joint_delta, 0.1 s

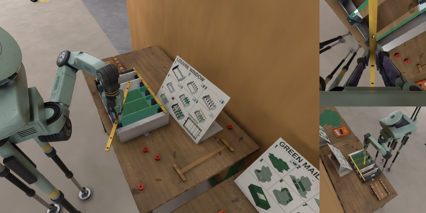R joints -68 107 55 133 53 102 -131, 502 -26 160, 0 -1 -100, 83 -55 1, 15. Torso joints 607. Base. Camera 392 -671 871, 32 61 -72, 88 -47 0

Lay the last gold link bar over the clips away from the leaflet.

R372498492507496507481485 B500500500
